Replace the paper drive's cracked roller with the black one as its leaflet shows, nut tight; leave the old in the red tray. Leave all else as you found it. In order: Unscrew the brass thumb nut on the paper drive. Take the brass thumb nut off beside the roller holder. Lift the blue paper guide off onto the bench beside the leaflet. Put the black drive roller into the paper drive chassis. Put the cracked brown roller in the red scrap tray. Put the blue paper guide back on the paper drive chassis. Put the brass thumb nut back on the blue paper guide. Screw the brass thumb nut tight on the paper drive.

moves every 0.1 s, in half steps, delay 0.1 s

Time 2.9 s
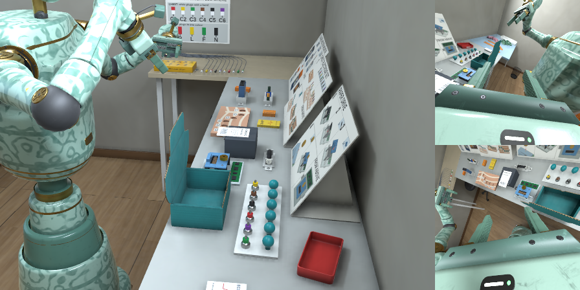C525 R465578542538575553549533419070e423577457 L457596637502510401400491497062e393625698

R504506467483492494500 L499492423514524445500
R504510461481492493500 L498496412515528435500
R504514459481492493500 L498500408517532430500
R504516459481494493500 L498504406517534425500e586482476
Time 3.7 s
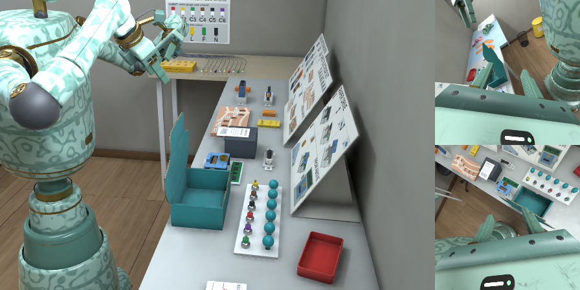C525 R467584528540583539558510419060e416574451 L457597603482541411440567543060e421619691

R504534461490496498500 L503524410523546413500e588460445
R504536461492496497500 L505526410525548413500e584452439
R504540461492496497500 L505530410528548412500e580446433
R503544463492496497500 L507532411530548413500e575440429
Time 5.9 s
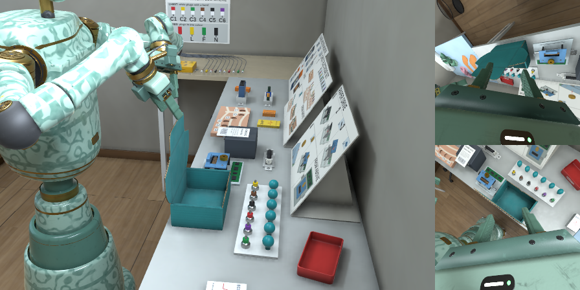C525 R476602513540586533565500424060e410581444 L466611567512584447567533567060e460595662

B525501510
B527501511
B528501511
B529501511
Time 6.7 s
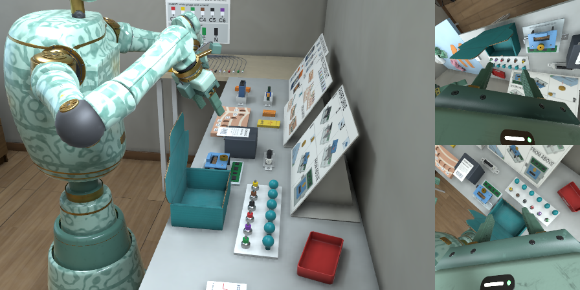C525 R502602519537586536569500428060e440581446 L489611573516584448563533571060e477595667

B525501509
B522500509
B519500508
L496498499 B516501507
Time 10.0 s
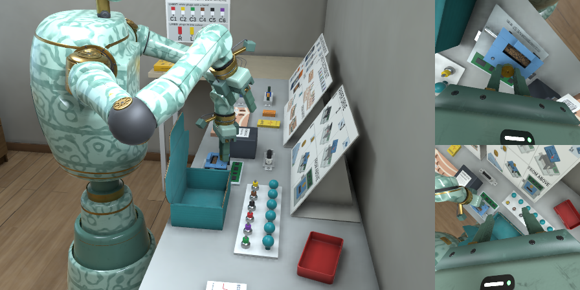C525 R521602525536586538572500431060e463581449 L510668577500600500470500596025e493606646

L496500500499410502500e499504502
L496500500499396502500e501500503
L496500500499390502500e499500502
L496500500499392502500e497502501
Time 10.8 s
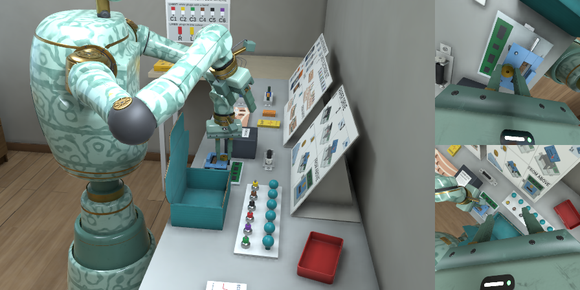C525 R521602525536586537572500431060e463581449 L509668577500600500402500482025e493606647

L498500499499392502500e500498500
L498500499499392502500e500502500
L498500499499390502500e499504502
L498500499499390502500e497504501
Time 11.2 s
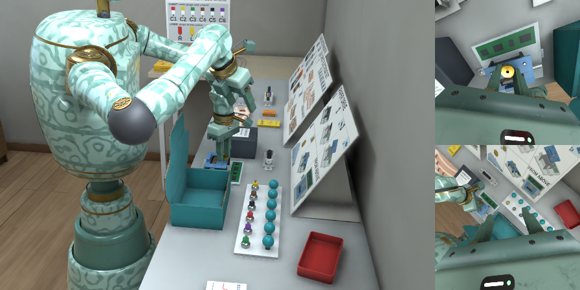C525 R521602525536586538572500431060e463581449 L509668577500600500443501418025e493606647

L498500499499390502500e497504501
L500500500497392501500e497502501
L499500502497392501500e499500502
L499500502500390500500e501498503
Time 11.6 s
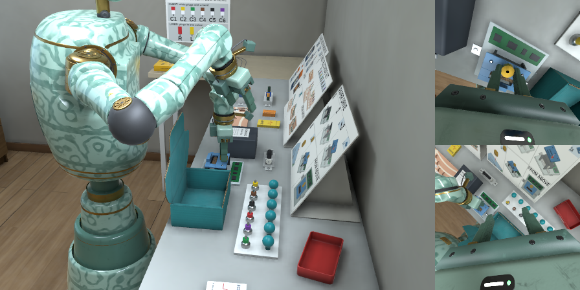C525 R521602525536585538572500431060e463581449 L509668577500600500518500402025e493606646

L499500502500390500500e499502502
L499500502500390500500e499502502
L499500502500392500500e499498502
L499500504500392500500e499502502
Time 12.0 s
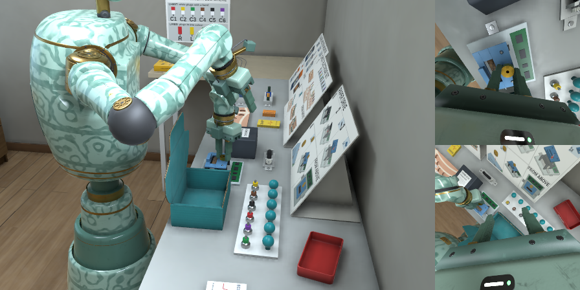C525 R521602525536586538572500431060e463581449 L509668577500600500582500443025e493606646

L499500504500390500500e497506503
L497500503499390502500
L497500503499390502500
L497500503499394502500
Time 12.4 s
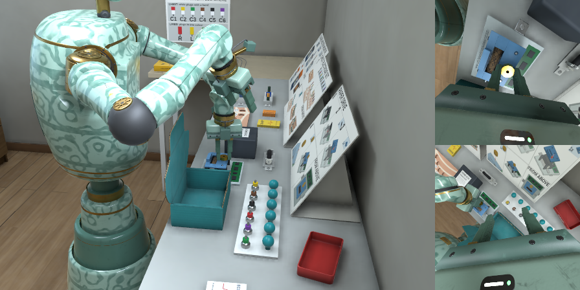C525 R521602525536586538572500431060e463581449 L509668577501600500596499527025e492610646

L497500503499414502500
L497500503499438502500e484532498
L496500505499466502500
L496500505499486502512e489522500
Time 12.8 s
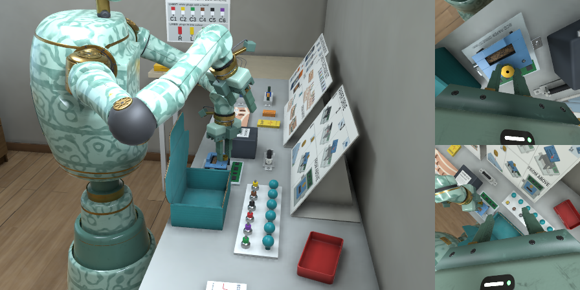C525 R521602525536586538572500431060e463581449 L509668577501600500573499568025e489615645

L496500505499502502500
L497500503499520502500
L498498499500558500500
L499500497501594498500
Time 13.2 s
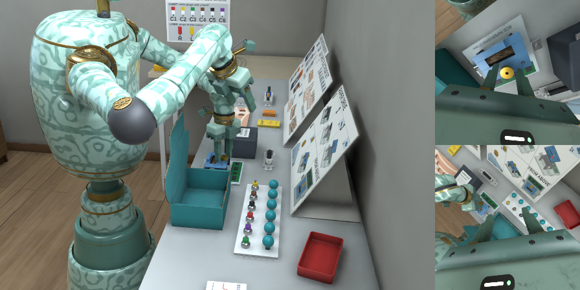C525 R521602525536586537572500431060e463581449 L509668577500600500579500561037e488616646

L500498500499612497500e521456508
L500498500500616500500
L500498500500616500500
L498498499500616500500
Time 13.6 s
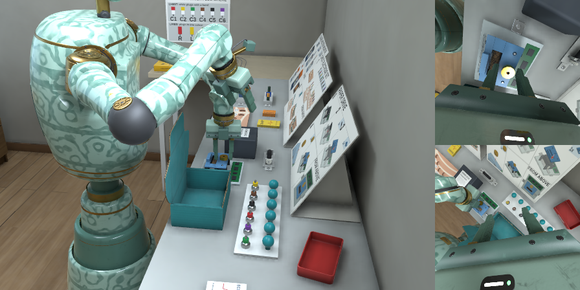C525 R521602525536586537572500431060e463581449 L509668577500600500599500486037e492608647

L498498499500616500500
L500498500500616500500
L500498500500616500500
L500498500500614500500
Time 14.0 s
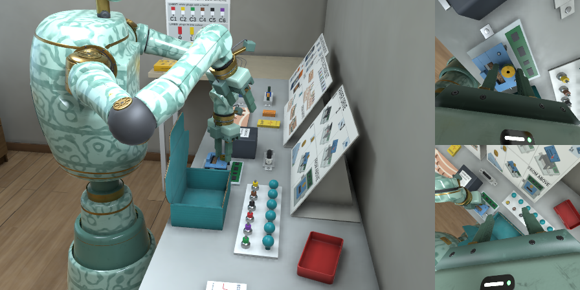C525 R521602525536586538572500431060e463581449 L509668577500600500556500417037e495601646

L500498500500614500500
L500500500500614500500
L498500499500616500500
L498498499500616500500
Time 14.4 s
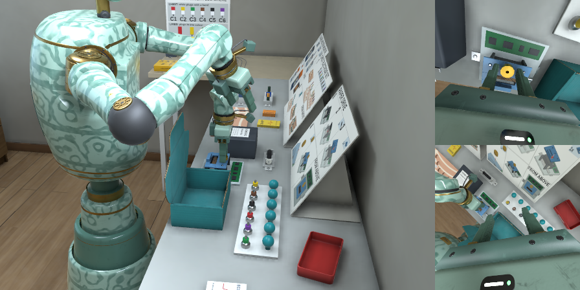C525 R521602525536586538572500431060e463581449 L509668577500600500477500403037e497594645

L498498499498616499500
L499498502498616499500e503480497
L499500502500616500500
L499500502501616498500
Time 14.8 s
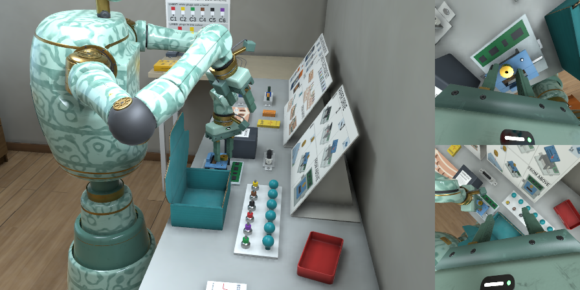C525 R521602525536586538572500431060e463581449 L509668577500600500408500462037e498587643

L498498499501616498500
L498498499500614500500
L498500499500616500500
L500500500500616500500
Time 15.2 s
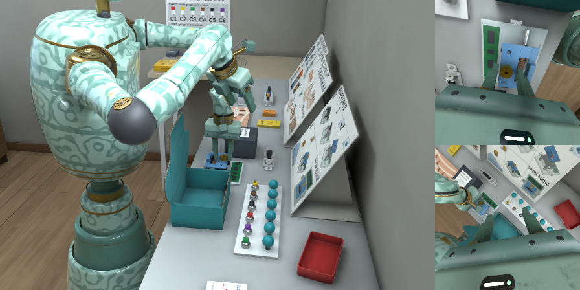C525 R521602525536586538572500431060e463581449 L509668577500600500406500533037e499583642

L500498500500616500500
L498498499502614501500
L498498499503616499500
L500500500500608500500
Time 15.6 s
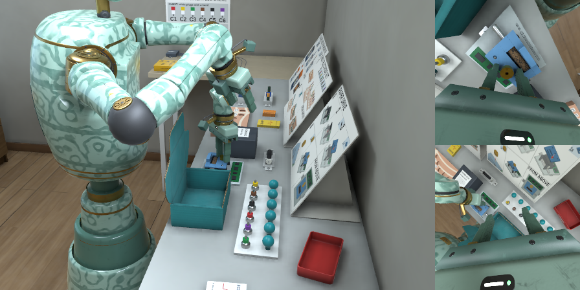C525 R521602525536586537572500431060e463581449 L509668577500600500461500592037e499578639

L499500502500570500500
hold
L498498499500504500500
hold
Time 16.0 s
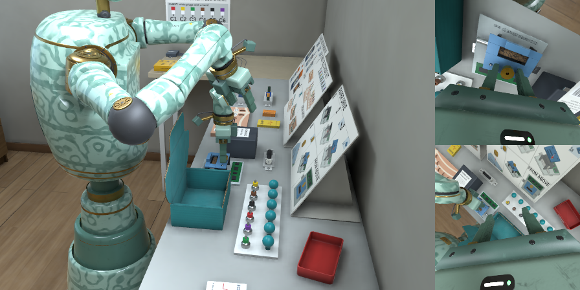C525 R521602525536586538572500431060e463581449 L509668577500600500502500600037e499576638

hold
L499500502500498500463
L499500502500490500500
L499500502500464500500
L500498500500432500500
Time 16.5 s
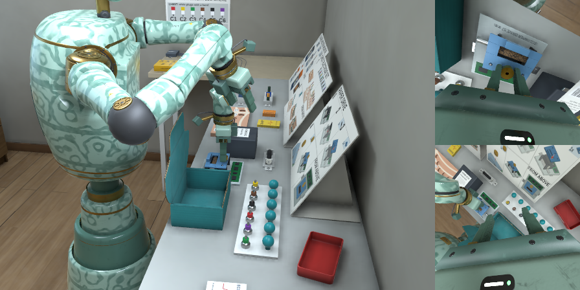C525 R521602525536586538572500431060e463581449 L509668577500600500499500600025e499576638

L500498500500406500500
L500498500500392500500
L499498502500386500500e499526515
L499498502498386499500
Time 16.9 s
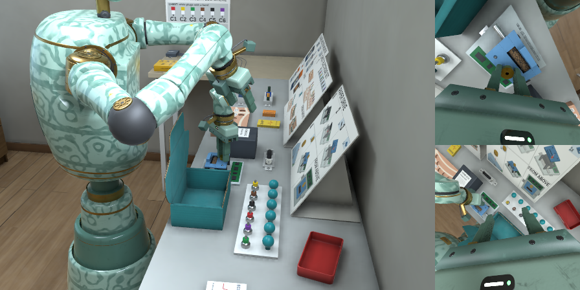C525 R521602525536586538572500431060e463581449 L509668577500600500442500581025e499579639

L499498502498384499500
L499498504498384499500
L499498504498384499500
L499498504499384502500
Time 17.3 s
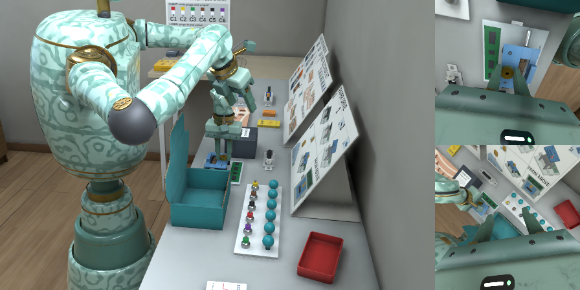C525 R521602524536586538572500431060e463581449 L509668577500600500400500501025e498585642

L496498505499386502500
L496498505499386502500
L494498504499384502500
L494498504499384502500
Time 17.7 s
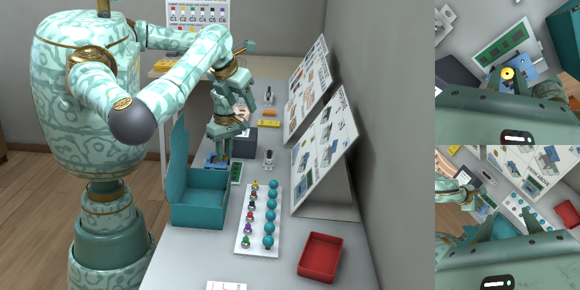C525 R521602525536586538572500431060e463581449 L510668577501600500424501435025e498589644

L494498504499386502500
L492498504497384501500
L493498502497384501500
L493498502497384501500
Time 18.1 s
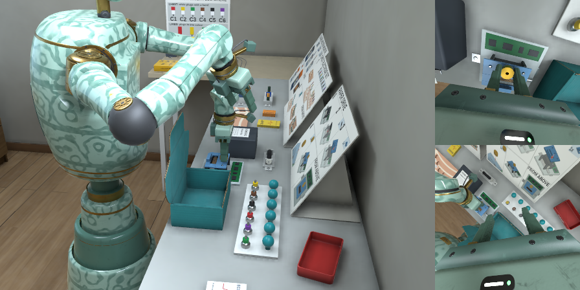C525 R521602525536586538572500431060e463581449 L510668577501600500497501400025e497595645

L493498502497384503500
L494498500497386503500
L494498500497386501500
L494498498497386501500
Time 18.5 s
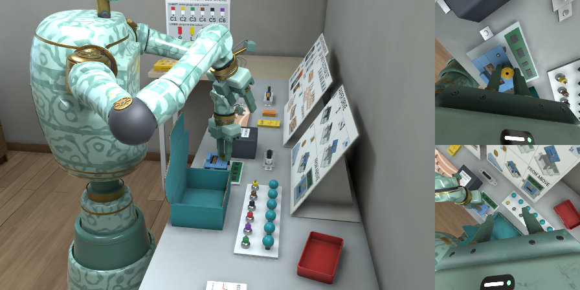C525 R521602525536586538572500431060e463581449 L510668577501600501572500430025e495601647

L496498499497384501500
L496498499497384501500
L496498499497384501500
L498498499497390501500
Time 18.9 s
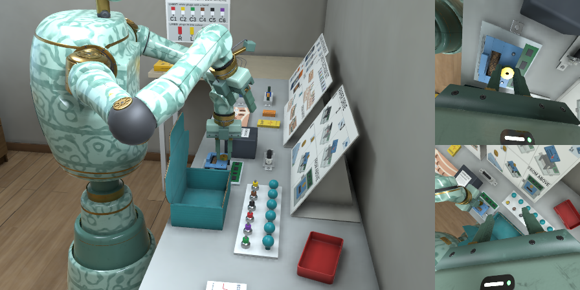C525 R521602525536586538572500431060e463581449 L509668577501600501599499517025e491610647

L498498499497412501500
L500498500497438501500e486530497
L500498500497466501500
L500498500497486501512
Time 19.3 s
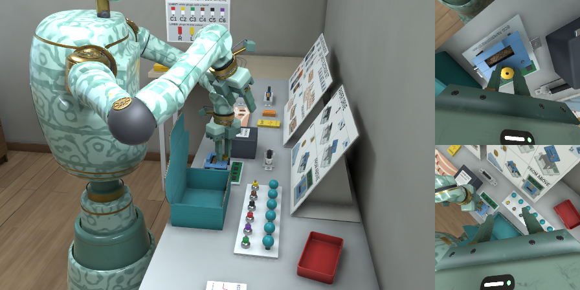C525 R521602525536586538572500431060e463581449 L509668577500600501574499567025e489616646

L500498500498504499500
L500500500500522500500
L500500500500558500500e506488502
L498498499500594500500
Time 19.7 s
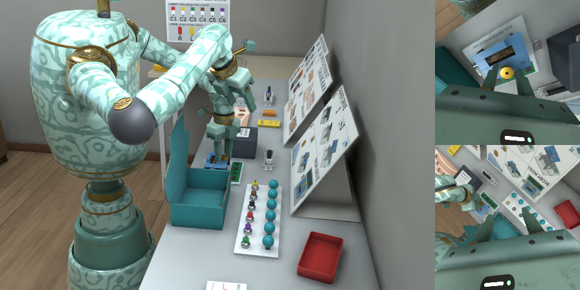C525 R521602525536586538572500431060e463581449 L509668577500600500579499561037e489614646

L498498499500614500500e519460505
L500498500500616500500e522448504
L500498500500616500500
L498498499500616500500
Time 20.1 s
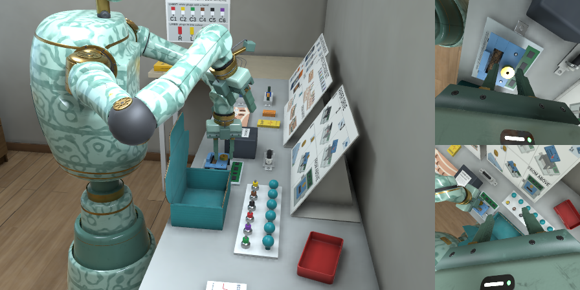C525 R521602525536586538572500431060e463581449 L509668577500600500599500486037e493605647

L498500499500616500500
L498500499500616500500
L500498500500616500500
L498498499500614500500
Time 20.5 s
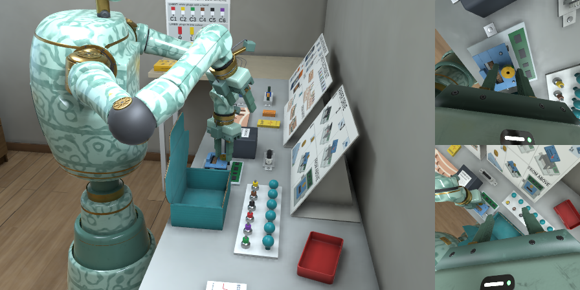C525 R521602525536586538572500431060e463581449 L509668577500600500564500423037e495600646

L498498499500614500500
L500498500500616500500
L500498500498616499500
L500500500498616499500
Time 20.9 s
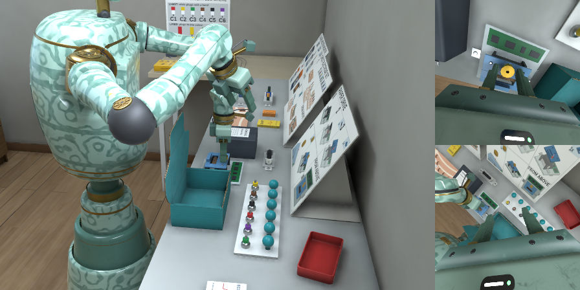C525 R521602525536586538572500431060e463581449 L509668577500600501487500401037e497593645

L498500499500614500500e504484495
L500498500501616498500
L497498501501616498500
L500498500500616500500
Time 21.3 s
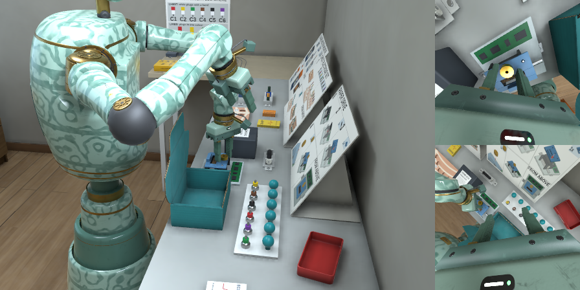C525 R521602525536586538572500431060e463581449 L509668577501600500412500452037e498587643

L498500499500616500500
L500500500500614500500
L500498500500616500500
L500498500500616500500
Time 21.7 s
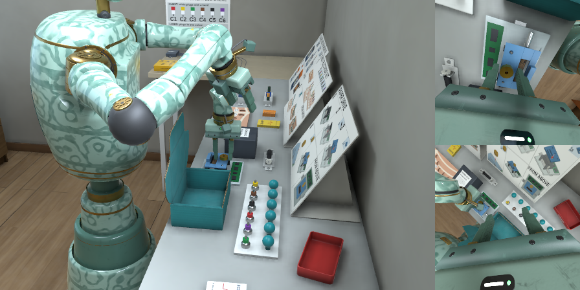C525 R521602525536586538572500431060e463581449 L509668577500600500406500533037e499582641

L498498499500616500500
L497500501500616500500
L500500500501616498500
L500500500501608498500
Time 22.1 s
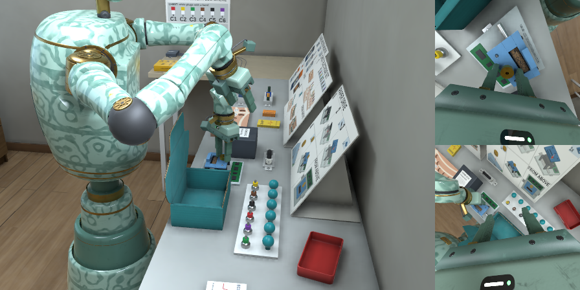C525 R521602525536586538572500431060e463581449 L509668577500600500461500592037e499577639

L498498499502568501500
L498498499502526501500
L499500502500504500500
L499500502
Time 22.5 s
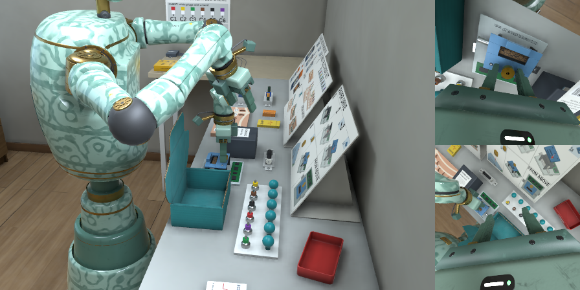C525 R521602525536586538572500431060e463581449 L509668577500600500502500600037e499576638

hold
L498498499500500500463
L500498500500498500500
L499498502500490500500
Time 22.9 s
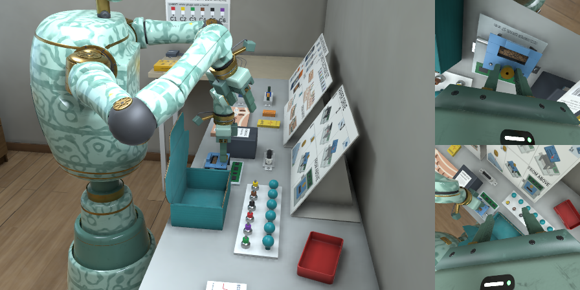C525 R521602525536586538572500431060e463581449 L509668577500600500501500600025e499576638

L499498502500464500500
L499498502500432500500
L501498503500406500500
L501498503500392500500
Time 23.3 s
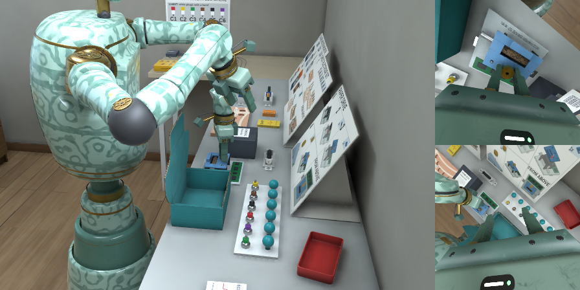C525 R521602525536586538572500431060e463581449 L509668577500600500468500595025e499578639

L501498503500386500500e498524516
L500498504500384500500
L500498504498384499500
L498498506498384499500
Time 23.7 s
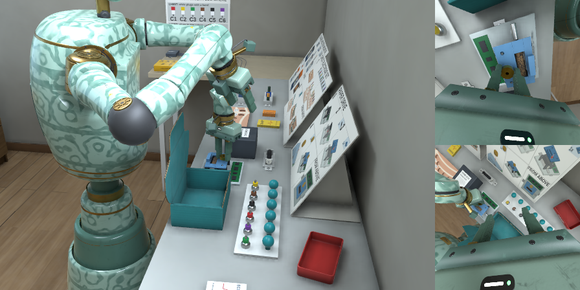C525 R521602524536585538572500431060e463581449 L509668577500600500414500552025e499581641

L498498506498384499500
L498498506499382502500
L498498506499384502500
L498498506499384502500
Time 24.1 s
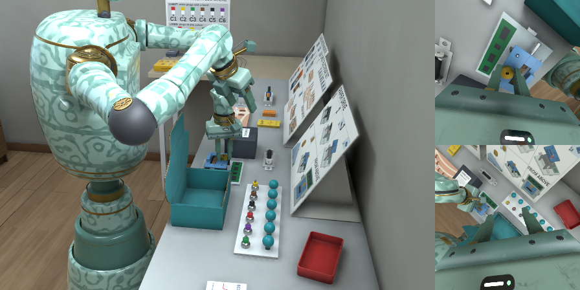C525 R521602524536586538572500431060e463581449 L510668577501600500404501471025e498586643

L496498505499384502500
L495498507499384502500
L496498505499384502500
L494496504499384502500
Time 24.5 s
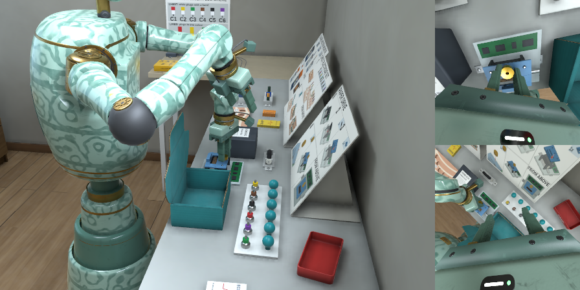C525 R521602525536586538572500431060e463581449 L510668577501600500456501410025e497591645

L494496504499384502500
L494496504497384501500
L495496502497384501500
L495496502497384501500
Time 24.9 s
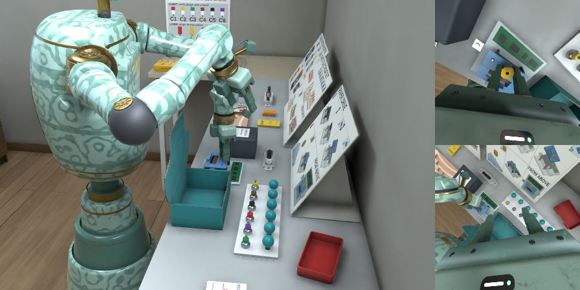C525 R521602525536586538572500431060e463581449 L510668577501600501546500411025e495599646

L495496502497384501500
L495496502497384501500
L497496501497384501500
L497496501497384501500e482544502
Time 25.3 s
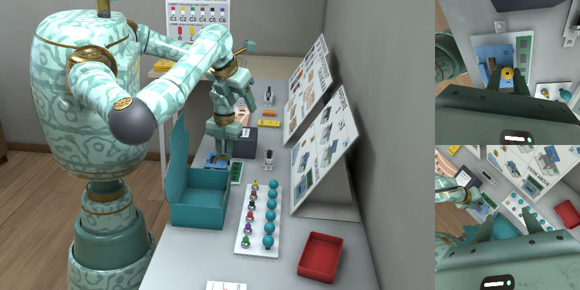C525 R521602525536586538572500431060e463581449 L509668577501600501594500465025e494604647

L497496501497384501500
L499498502497388501500
L499498502497410501500
L501498503497438501500
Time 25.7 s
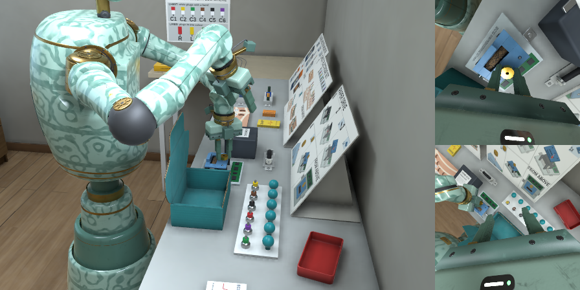C525 R521602525536585538572500431060e463581449 L509668577500600501585499552025e489614646

L501498503497466501500
L501498503500486500512e494512500
L501498503500504500500
L499498502500522500500
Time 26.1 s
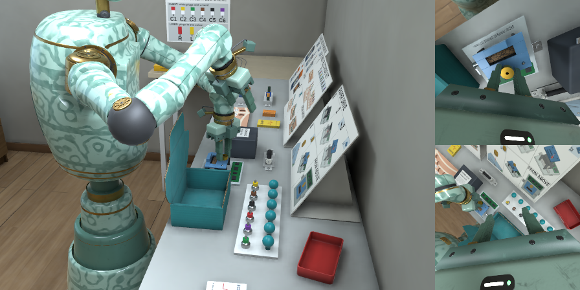C525 R521602525536585538572500431060e463581449 L509668577501600500572499570037e488616646

L498498499500558500500
L498500499500594500500
L500500500500612500500e519458505
L500498500500616500500e522448504
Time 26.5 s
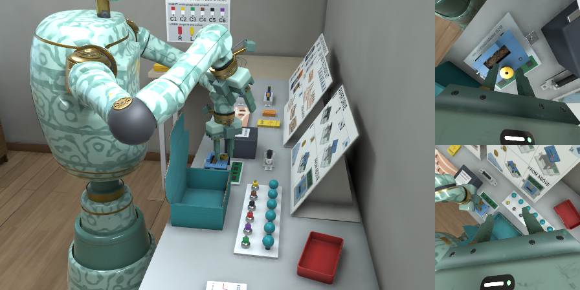C525 R521602525536586538572500431060e463581449 L509668577500600500593499537037e490613647

L498498499500616500500
L498498499500616500500
L498498499500616500500
L500498500500616500500
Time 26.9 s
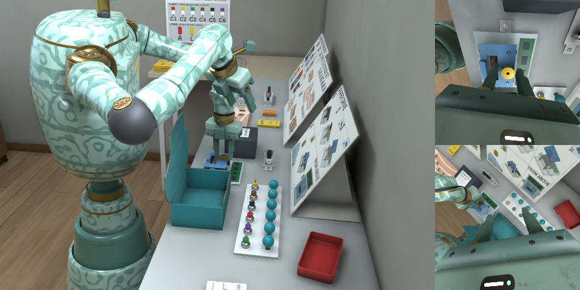C525 R521602525536586538572500431060e463581449 L509668578500600500585500447037e495601647

L498498499500616500500
L498498499500616500500
L498498499500616500500
L500500500500614500500
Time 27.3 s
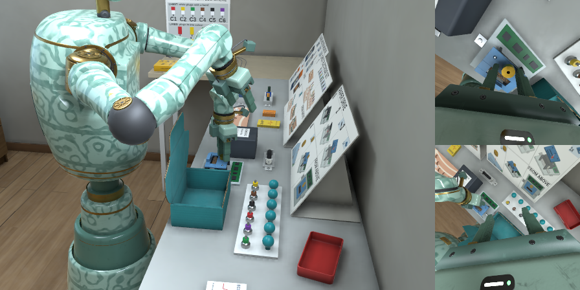C525 R521602525536586538572500431060e463581449 L509668577500600500528500404037e496596646

L500500500500616500500
L500500500500616500500
L500498500500616500500e503482497
L500498500498616499500
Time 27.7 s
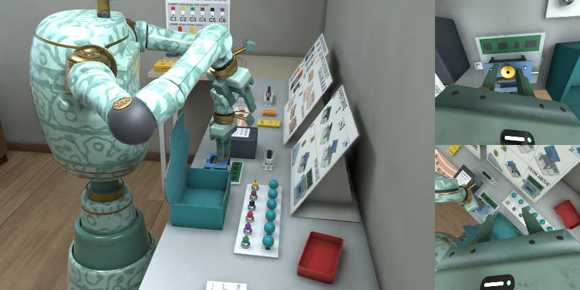C525 R521602525536586538572500431060e463581449 L509668577500600501439501421037e498589644

L497498501500614500500
L498498499500616500500
L498500499500616500500
L500500500500616500500
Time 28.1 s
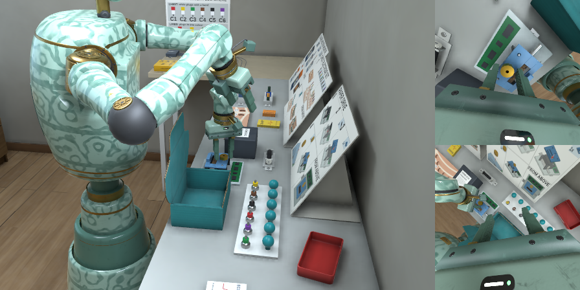C525 R521602525536586537572500431060e463581449 L509668577500600500402500482037e498585643

L500498500500616500500
L500498500500614500500
L500498500500614500500
L497500501500616500500
